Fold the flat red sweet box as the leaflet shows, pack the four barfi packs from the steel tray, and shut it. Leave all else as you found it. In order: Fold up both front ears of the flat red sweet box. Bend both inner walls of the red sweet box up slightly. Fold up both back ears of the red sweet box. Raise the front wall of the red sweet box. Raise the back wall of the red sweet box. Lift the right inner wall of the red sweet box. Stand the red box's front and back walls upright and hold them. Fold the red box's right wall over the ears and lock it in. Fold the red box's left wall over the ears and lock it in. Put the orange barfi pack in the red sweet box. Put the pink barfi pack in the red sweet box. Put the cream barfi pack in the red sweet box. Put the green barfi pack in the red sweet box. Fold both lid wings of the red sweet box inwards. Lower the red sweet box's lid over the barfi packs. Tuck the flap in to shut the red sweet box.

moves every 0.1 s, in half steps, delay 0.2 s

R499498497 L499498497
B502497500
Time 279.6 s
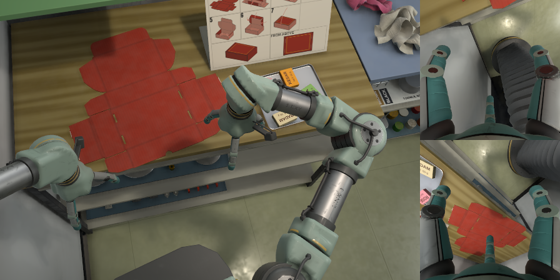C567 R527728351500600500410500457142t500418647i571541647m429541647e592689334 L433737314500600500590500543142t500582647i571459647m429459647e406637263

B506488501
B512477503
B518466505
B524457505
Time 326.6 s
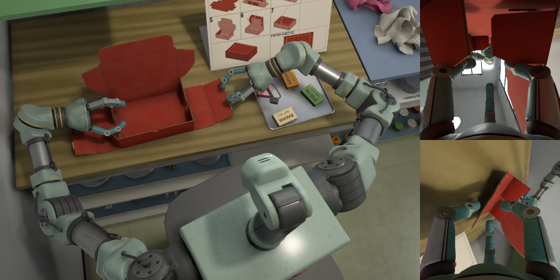C567 R528767406421556476446417484041t500471647i524514647m475514646e630736377 L446755382593524527464548580059t500538647i533482646m467481647e419745302

Lt500511500
hold
hold
Li512501501
R495498501 Lt500511501
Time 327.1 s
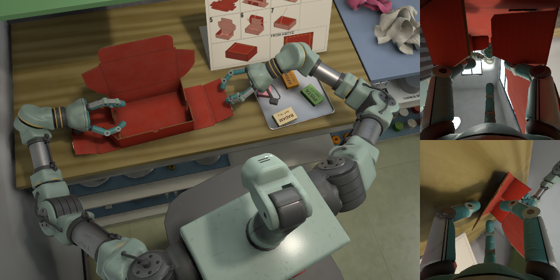C567 R528767406421556476446417484041t500471647i524514647m475514646e630736377 L446755382593524528464548580059t500537646i532481646m467481647e419745302

hold
hold
Lt500512501
Li511503499
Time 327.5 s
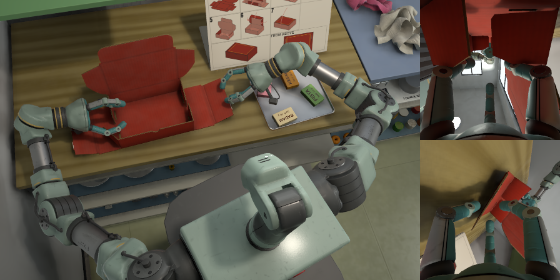C567 R528767406421556476446417484041t500471647i524514647m475514646e630736377 L446755382593524528464548580060t500537646i533480647m467481647e419745302

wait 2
R486502496499500502500 Lt500512502
R470504492500500504500
R454496487497500512500
R447478483495500520500
R451450485491500532500
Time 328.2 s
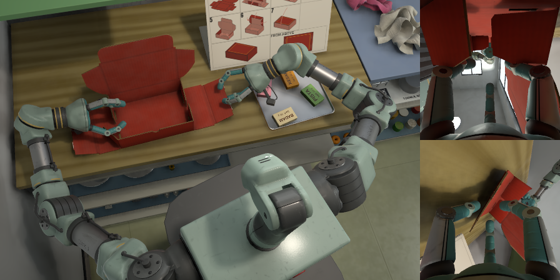C567 R525768406420555476448416484041t500471647i524514647m475514646e628737378 L446755382593524528464548580060t500538647i532481647m467481647e419746302

R457424486487500541500
R453410486485500545500e472542488 Lt500511500
R439408481486500540500
R420422474490500529500 Li512503499
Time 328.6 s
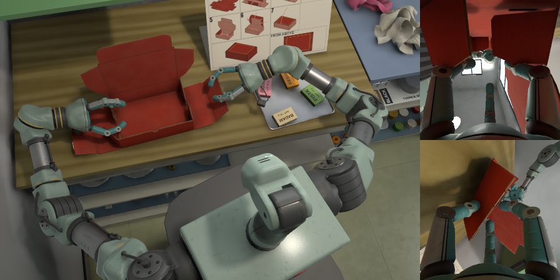C567 R517758403411537473465407489042t500471647i524514647m475514646e625743377 L446755382593524528464548580060t500538647i533481647m467481647e419746302

R409440469493500519500
R412470471500500500500i501500500
R428500476507498481500 Li512503500
R456520484513498459500m500499500 Lt500509500
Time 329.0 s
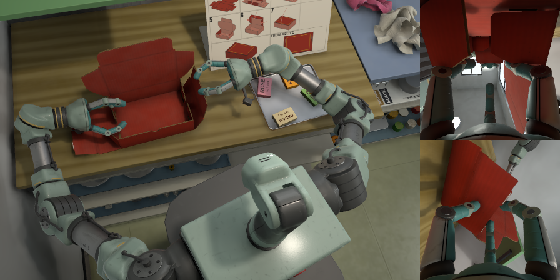C567 R504745399406520472481402494043t500470647i525515647m475515646e617748377 L446755383593524527464548580061t500539647i532481646m467481647e419745302

R482528492517500443500i500498499
R498544499517502443500m500496500 Li512504500
R505558503513502454500i500494499m501494500 Lt500507500i510503500
R499568502506500471500i502489499m498492500 Lt500498500i499504500m505503499
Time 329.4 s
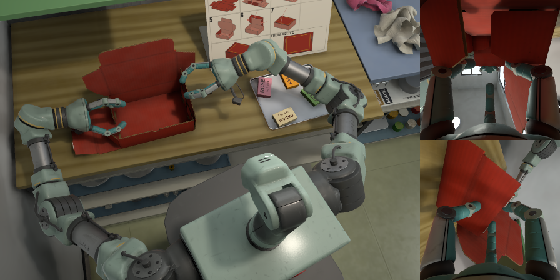C567 R497747397415547475455412485046t500475645i525524647m475522647e610738388 L446755382593524528464548580061t500540646i532481646m467481647e419745302

R489572498501500487500t500498502i497484498m502487498 Lt500492499i492506498m510506498
R478572494498500496500t500500502i490478495m509481495 Lt500489498i490508496m513507496
R469566489t500506500i482474491m516476491 Lt500495499i497505498m506504498
R472546488t500514495i480480489m518482490 Lt500499500i507505501m499500500
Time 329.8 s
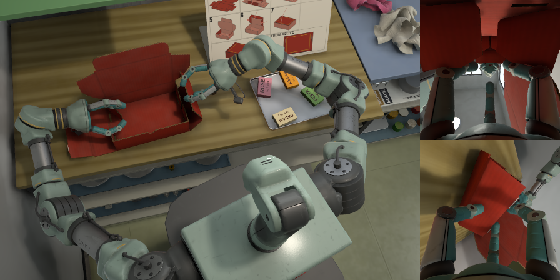C567 R499754398422558477445419482047t500477643i525527647m477525647e609735389 L446757382593524527464549579047t500534645i522480645m473485645e419745302

R487532490502500497500t500493502i507502503m492502503 Lt500503501i507498502m494497502
R494526490507500481500t500487505 Lt500505501i507497502m494496502
R490518489512500460500t500484506i516509508m482510508 Li505497501m495497501
R483512493518500441500t500494502i507504503m493504503 Lt500503501i504498501m496498501
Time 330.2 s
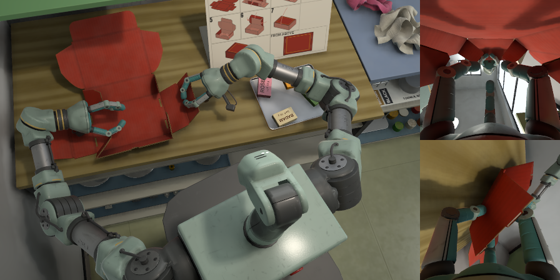C567 R494764396424560477442420482029t500476645i518511644m481511644e605740388 L446759383593524528464549579046t500533645i526485645m474485645e419747301

R481508493523500430500t500499500 Lt500502501i503498501m497498501
R481506496522500432500i501500500 Li503499501
R486502496519502439500t500504499i497498499m503498499 Lt500501500
R492502498516502454500t500512500i489494500m510494500 Lt500501500i502499500m499499500
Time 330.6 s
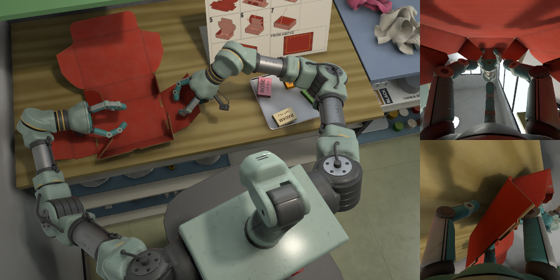C567 R492767395451586485418449475043t500470647i525515647m474515647e590726397 L446759383593523528464549579054t500536646i530483646m470483646e419747301

R497502498511500465500t500512500i489493500m511494500
R501504498510500467500t500512500i489494500m511494500
R501506498512500460500t500503499i496497498m504498498 Lm499500500
R501508498514500457500t500510495i487492492m512493493
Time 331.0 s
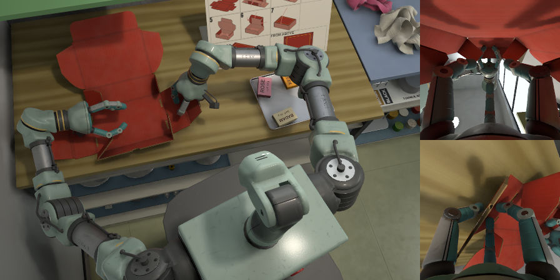C567 R491768396472596491408471472023t500481647i516510647m482510647e579719400 L446759383593523528464549579056t500536646i531482646m469482646e420747301

R501510498514500457500t500519489i478485484m521486485 Lt500501500
R503510499511500465500t500525486i474482480m526483481
R504506500508500475500i482486486m518487486
Rm517490489
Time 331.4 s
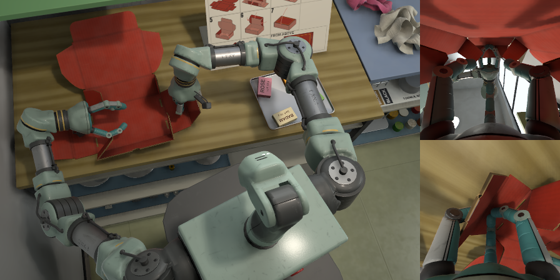C567 R492769396496600499404496471006t500483646i505505641m494506641e566710400 L446759382593523528464549579057t500537646i531482646m468482646e420747301

Ri484492490m516491490
R503502499502500497500
R503502499501500498500i484491489
hold
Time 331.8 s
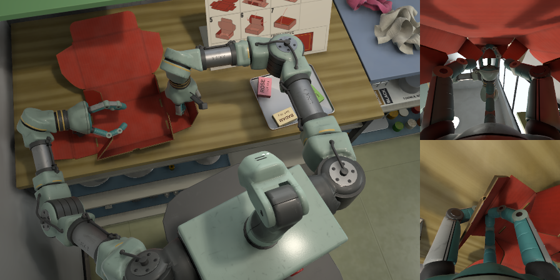C567 R492770396504600501404505471002t500484646i504502640m495503640e560707399 L446759382593523528464549579057t500537646i531482646m468482646e420747301

hold
L503490499e506500510
L503478499e506500510
L505460499
L511450497500500500500i501500500
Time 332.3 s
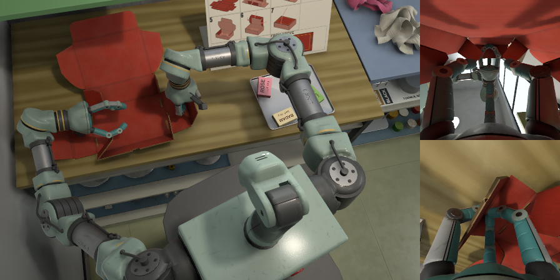C567 R492770396505600502404505471002t500484646i504502640m495503640e560707399 L446759382593524528464549579057t500537646i531482646m468482646e420747301

L528442491496494511500t500501500i502499500m498499500
L545438483490486522500t500504500i504498500m496498500
L566446474485478533500t500505500i505497500m495497500
L584462468481474540500t500505500
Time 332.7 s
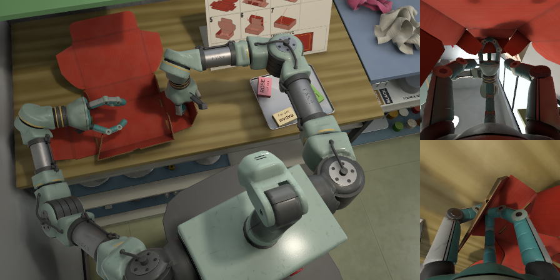C567 R492770396505600502404505471002t500484646i504502640m495503640e560707399 L447752382593524529463549579058t500537646i532482646m468482646e419748301

L596476466479470543500
L613490469478468545500e512510507
L626502475478468545500e520502533
L633512483479470543500e529492557
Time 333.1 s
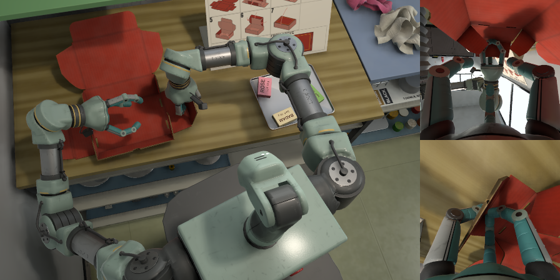C567 R492770396505600502404505471002t500484646i504502640m495503640e560707399 L460746378579548537441546567068t500543646i536479646m464479646e419751294

L627522489482472538500e534484569
L601540494488480528500e536498554
L571558498493488517500e536518526
L539560500
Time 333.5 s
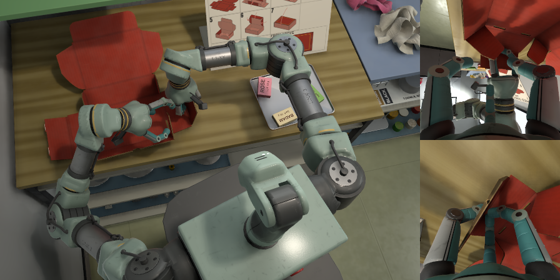C567 R492770396505600502404505471002t500484646i504502640m495503640e560707399 L483749374553573543418533547069t500543646i537479646m463479646e425751304

L521550501e515522490
L509530501e505512491
hold
L503502499
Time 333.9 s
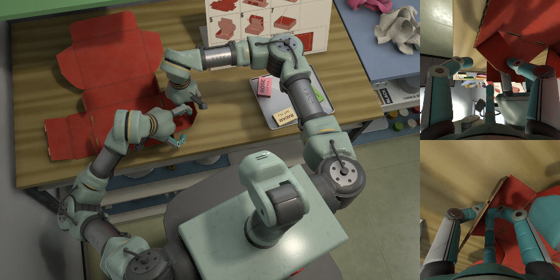C567 R492770396505600502404505471002t500484646i504502640m495503640e560707399 L490759375548576543415530543069t500543646i537479646m463479646e428755304

hold
hold
hold
L501494498
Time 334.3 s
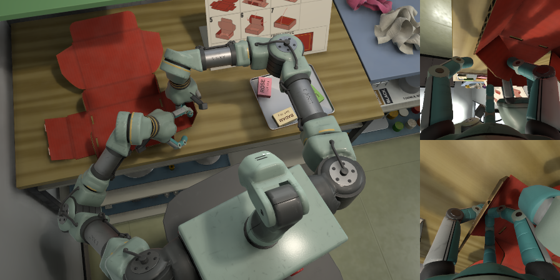C567 R492770396505600502404505471002t500484646i504502640m495503640e560707399 L491760375548576543415530543069t500543646i537479646m463479646e428755304

L499490497
L499482497
L498478496
L498470496
R504498498 L498464496
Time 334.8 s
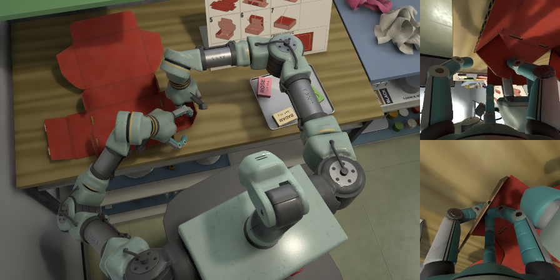C567 R492770396505600502404505471002t500484646i504502640m495503640e560707399 L491759375548576543415530543069t500543646i537479646m463479646e427754304

R512498500 L498460496
R523498500500498500500 L496458495t500496500i497502500m504502500
R540500503500496500500 L491460492t500495500i496502500
R555500505 L483462493
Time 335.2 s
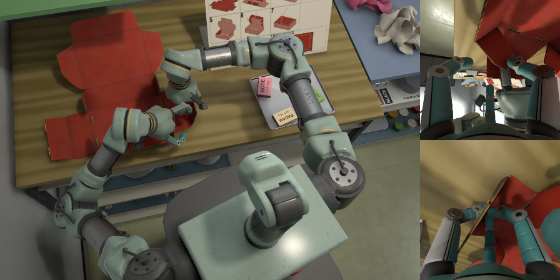C567 R493770396505600502404505471002t500484646i504502640m495503640e560707399 L490754374548576543415530543069t500543646i537479646m463479646e426751306

R564500505499496497500 L471470490t500493499i491505498m509505498
R564500505499494497500 L460476488t500499500i499501500m501500500
R554498504 L451480485
R540498503t500520488i485492490m515492490 L449482484
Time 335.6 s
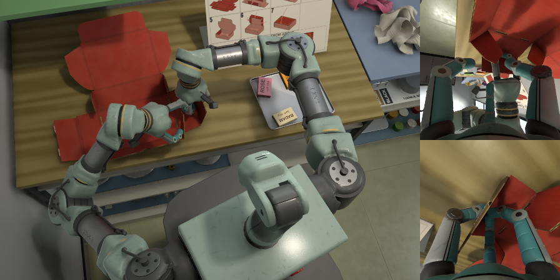C567 R501770397504600502405505469002t500484646i504502640m495503640e568707401 L487748373548576543415530543059t500538646i532481646m468482646e423747307

R525498501t500505496i499500500m501500500 L447482483i502499501
R512500500t500473503i530518509m471517509 L447482483
Rt500451501i548529508m455527508 L447484483504504498500
R501498498500498500500t500451500i548529506m447531504 L448486481508508495500
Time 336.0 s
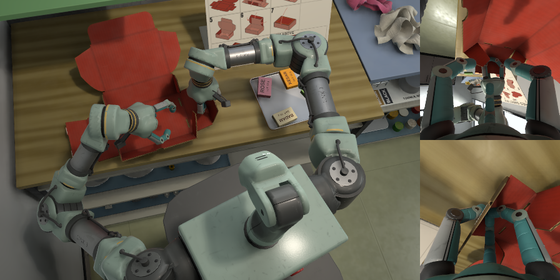C567 R508770398505600502406505467002t500484646i505502640m494503640e576706402 L478745371548576543415530543059t500538646i532482646m468481646e418744302

R501494498499498506500t500463496i545526495m454527495 L454490480513514494500
R503486499497498510500t500488498i522513496m467519491 L462490478517518491500
R504480500495498516500t500499500i510506497m492505497 L470494480519522491500
R506474501493498519500i498499500m505497501 L476496481521522489500
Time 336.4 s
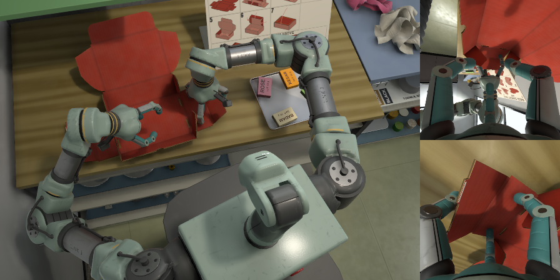C567 R509770398503600501406504466124t500430646i559534647m439536646e578707402 L468742368553573544418530549060t500538646i533481647m468481646e413744292

R511464502494498518500i495497501m510494503 L482498483519522488500
R514450504495498513500m507496503 L482500483519522488500
R516436505496500511500 L482500483521524489500e507524472
R519428504497500510500m502499501 L481500484521524489500
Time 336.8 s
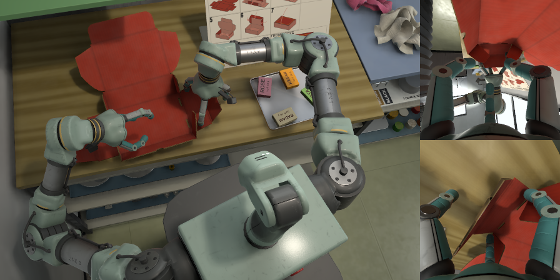C567 R510765398493600498407493465124t500432647i561535646m438536645e585707401 L464742365564563544428529563060t500538646i533481647m468481646e412748285

R520426505497500510500 L481498484521522489500
R515428502497498510500 L482498483519522488500
R492434486500486504500 L482498483519522488500
R463444464504472498500 L482500483519522488500
